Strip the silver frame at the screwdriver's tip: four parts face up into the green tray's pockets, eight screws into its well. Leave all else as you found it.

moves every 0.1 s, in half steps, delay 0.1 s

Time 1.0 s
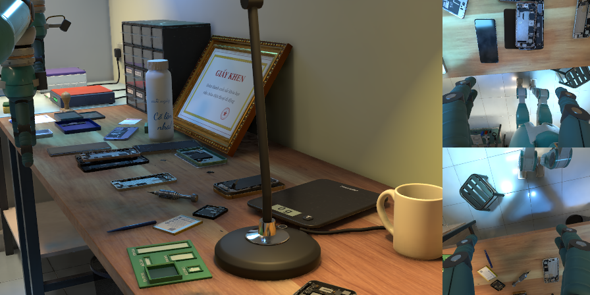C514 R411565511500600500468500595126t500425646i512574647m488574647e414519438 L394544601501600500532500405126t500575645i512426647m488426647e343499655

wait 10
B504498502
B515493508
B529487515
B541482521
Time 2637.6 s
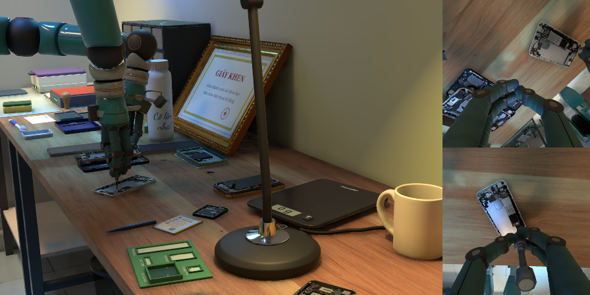C514 R443586545500600499553499415004t500491645i512509646m488513645e438480488 L442583586480595477467471410000t500506645i512496646m488497646e382523619

Rm500477489
Rt500520489
hold
hold
hold
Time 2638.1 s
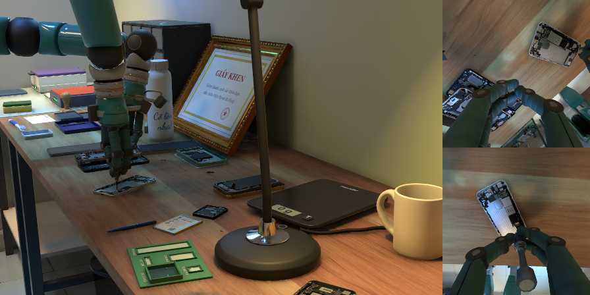C514 R443586545500600499553499415003t500491645i512509646m488513645e438480488 L442583586480595477467471410000t500506645i512496646m488497646e382523619

hold
hold
R500498500
R500494500
R500494500t500518491i500492497m500479490
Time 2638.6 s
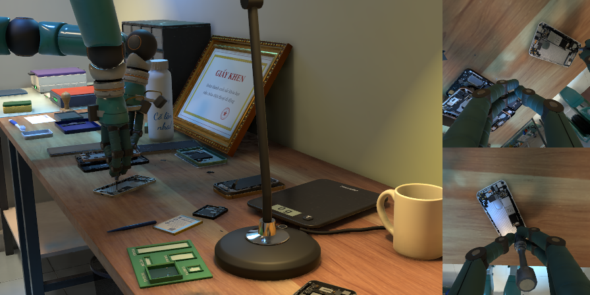C514 R443585545500600499553499415003t500491645i512509646m488513645e438479488 L443583586480595477467471410000t500506645i512496646m488497646e382523619

Rt500514494i500495499m500482492
Ri500495498
R500502500t500514493
R500504500
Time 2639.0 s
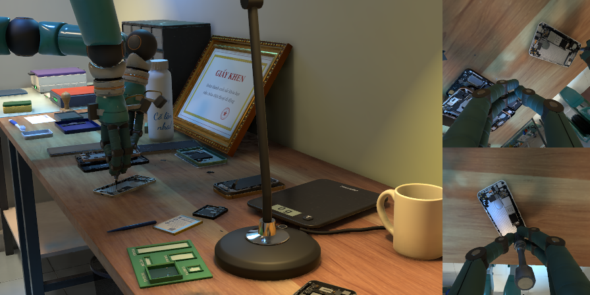C514 R443585545500600499553499415004t500490645i512509646m488513645e438479488 L443583586480595477467471410000t500506645i512496646m488497646e382523619

R500504500
R500504500
R500504500
hold
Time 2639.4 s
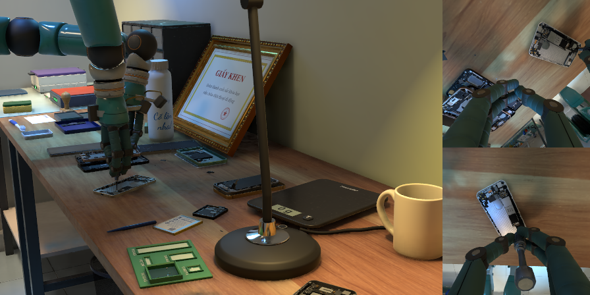C514 R443586545500600499553499415004t500490645i512509646m488513645e438480488 L443583586480595477467471410000t500506645i512496646m488497646e382523619

Rt500517491i500493497m500481491
Rt500519490i500492497m500479490
Rt500521489i500490496m500477489
hold
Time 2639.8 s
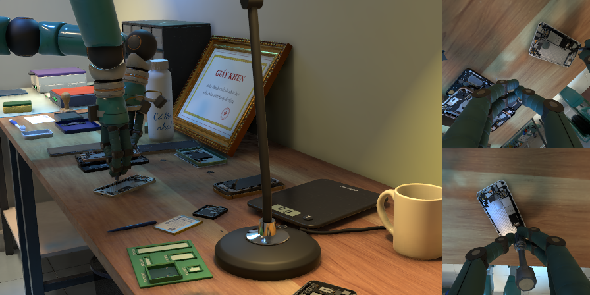C514 R443586545500600499553499415003t500491645i512509646m488513645e438480488 L442583586480595477467471410000t500506645i512496646m488497646e382523619

hold
hold
hold
hold
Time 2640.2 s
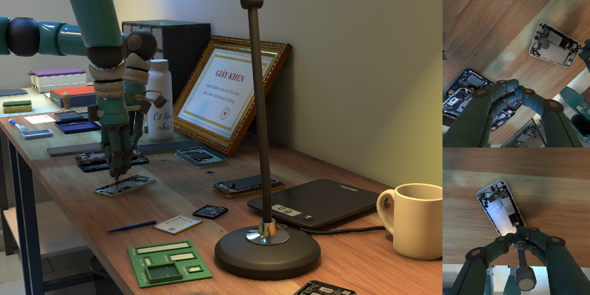C514 R443586545500600499553499415003t500491645i512509646m488513645e438480488 L442583586480595477467471410000t500506645i512496646m488497646e382523619

hold
hold
hold
hold
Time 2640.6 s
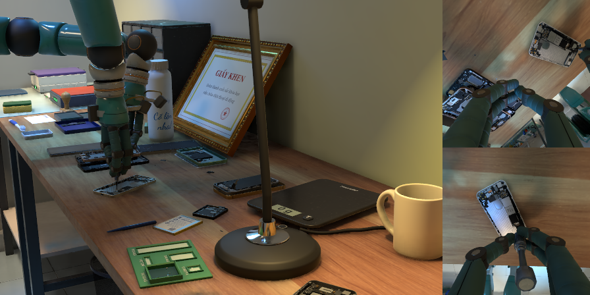C514 R443586545500600499553499415003t500491645i512509646m488513645e438480488 L442583586480595477467471410000t500506645i512496646m488497646e382523619

hold
R500498498
R500494498
Rt500518491i500492497m500479490
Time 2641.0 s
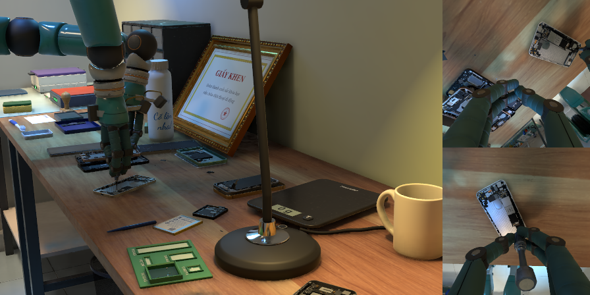C514 R443586545500600499553499415003t500491645i512509646m488513645e438480488 L443583586480595477467471410000t500506645i512496646m488497646e382523619

Rt500514493i500496498m500482492
R500500500
R500502500i500495498
R500504500
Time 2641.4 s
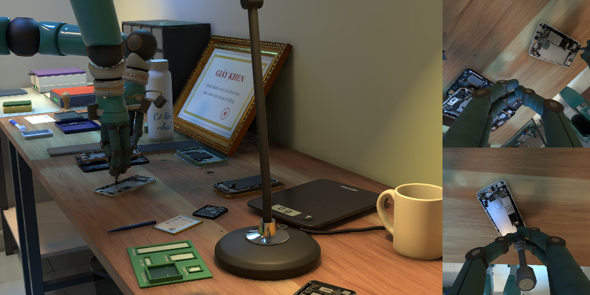C514 R443585545500600499553499415004t500490645i512509646m488513646e438479487 L443583586480595477467471410000t500506645i512496646m488497646e382523619

R500504500
R500504500
R500504500
hold
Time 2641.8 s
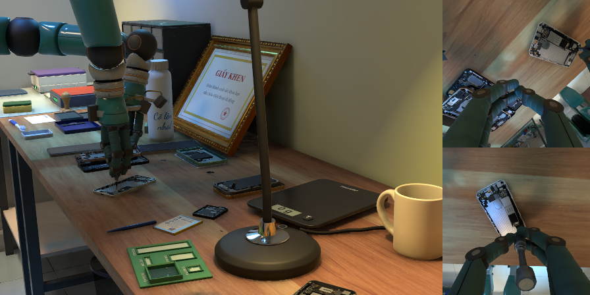C514 R443586545500600499553499415004t500490645i512509646m488513645e438480488 L443583586480595477467471410000t500506645i512496646m488497646e382523619

Rt500516492i500493497m500481491
Rt500519490i500491496m500479490
Rt500521489i500490496m500477489
hold
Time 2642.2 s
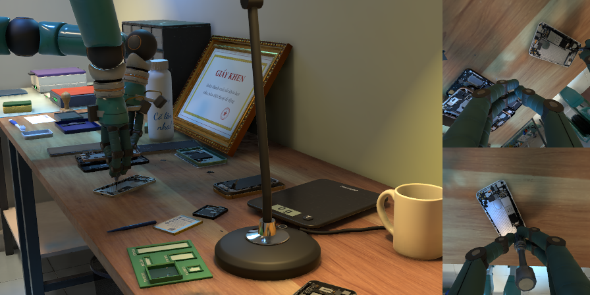C514 R443586545500600499553499415003t500491645i512509646m488513645e438480488 L442583586480595477467471410000t500506645i512496646m488497646e382523619

hold
hold
hold
hold
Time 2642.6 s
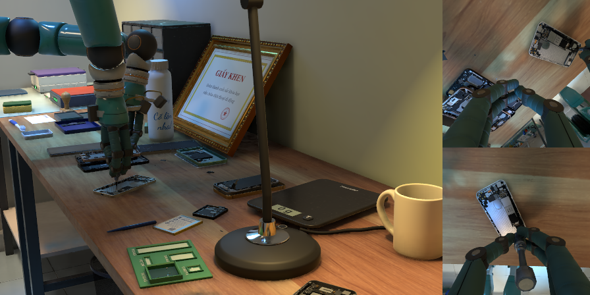C514 R443586545500600499553499415003t500491645i512509646m488513645e438480488 L442583586480595477467471410000t500506645i512496646m488497646e382523619

hold
hold
hold
hold
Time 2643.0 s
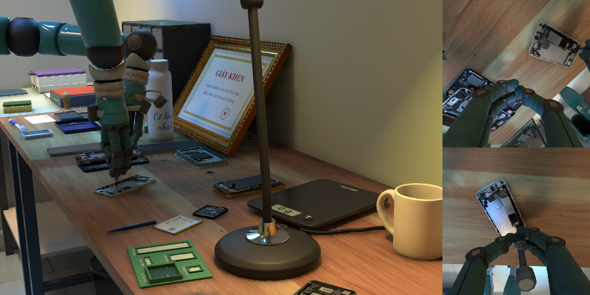C514 R443586545500600499553499415003t500491645i512509646m488513645e438480488 L442583586480595477467471410000t500506645i512496646m488497646e382523619

R500504500500472500500
R498504500500440500500
R496504501500418500500
R496504501498404500500e510518488
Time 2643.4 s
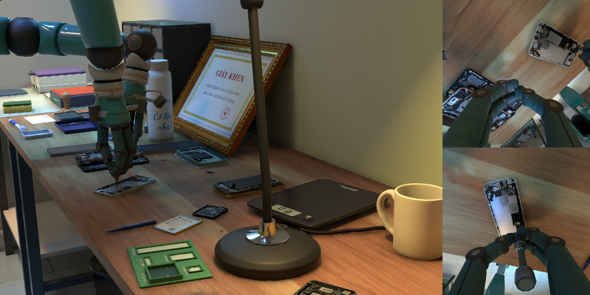C514 R442586545500600500580500440003t500491645i512509646m488513645e439482486 L442583586480595477467471410000t500506645i512496646m488497646e382523619

R498504498498398500500
R498504498498398500500e508516489
R497504496500398500500
R497504496500396500500e508516489
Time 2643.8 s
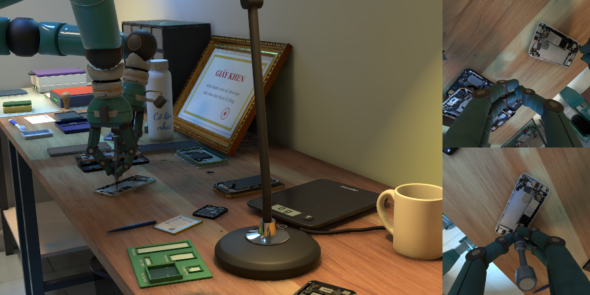C514 R442586545500600500600500501003t500491645i512509646m488513645e441485484 L442583586480595477467471410000t500506645i512496646m488497646e382523619

R499504494498396500500
R499506494498404500500
R499504496498440500500
R500504498498476500500
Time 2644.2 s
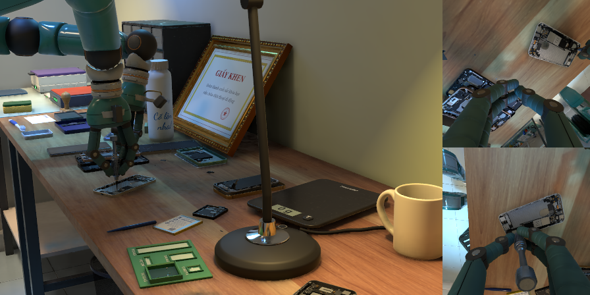C514 R442586545500600500575500567003t500491645i512509646m488513645e443488481 L442583586480595477467471410000t500506645i512496646m488497646e382523619

hold
hold
hold
hold
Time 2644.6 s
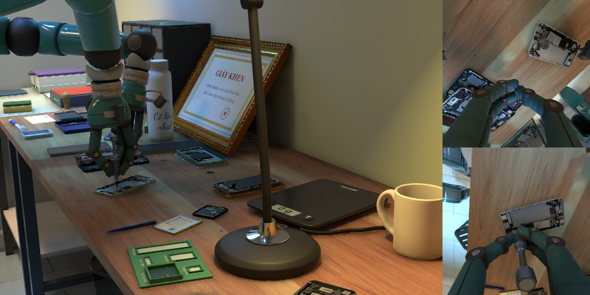C514 R442586545500600500573500569003t500491645i512509646m488513645e443489481 L442583586480595477467471410000t500506645i512496646m488497646e382523619

hold
hold
hold
hold
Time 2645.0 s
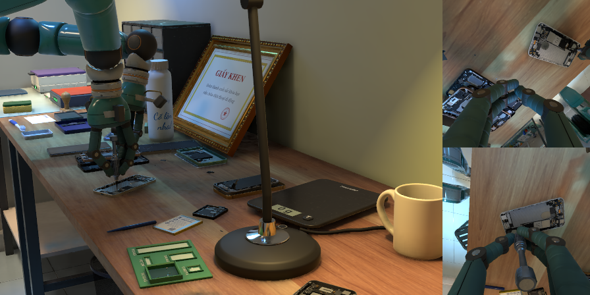C514 R442586545500600500573500569003t500491645i512509646m488513645e443489481 L442583586480595477467471410000t500506645i512496646m488497646e382523619

hold
hold
hold
R500500498
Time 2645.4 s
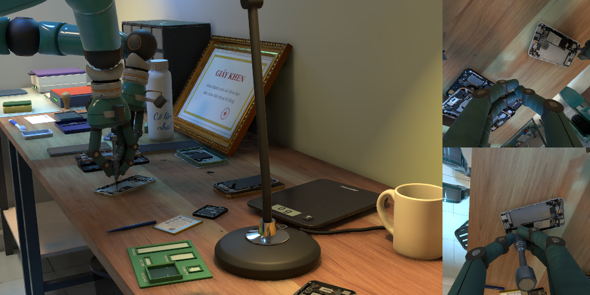C514 R442586545500600500573500569003t500491645i512509646m488513645e443489481 L442583586480595477467471410000t500506645i512496646m488497646e382523619

R500496498
R498496500e498492498
Rt500515492i500495498m500481491e496490503
Rt500514493i500496498m500482492
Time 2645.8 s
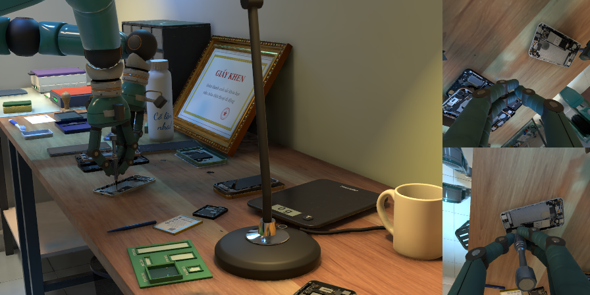C514 R441585545500600499573500569003t500491645i512509646m488513645e442488481 L443583586480595477467471410000t500506645i512496646m488497646e382523619

R500502502
R500504500
R500506500
hold
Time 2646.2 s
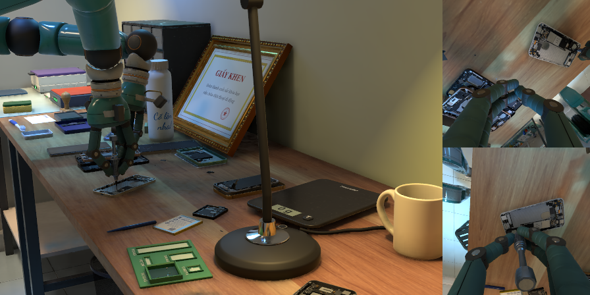C514 R442586545500600499573500569004t500490645i512509646m488513645e442488481 L443583586480595477467471410000t500506645i512496646m488497646e382523619

R500504500t500515492i500494498
Rt500518491i500493497m500480490
Rt500520490i500491497m500478490
Rt500521489i500490496m500477489
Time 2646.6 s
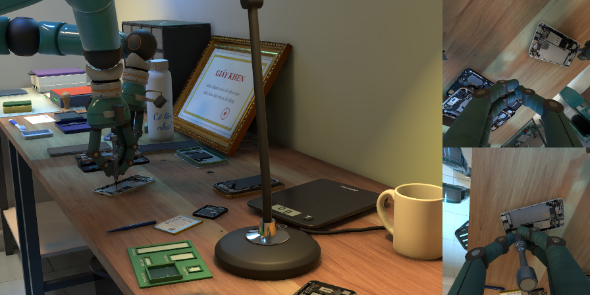C514 R441586545500600499573500569003t500491645i512509646m488513645e442488481 L442583586480595477467471410000t500506645i512496646m488497646e382523619

hold
hold
hold
hold
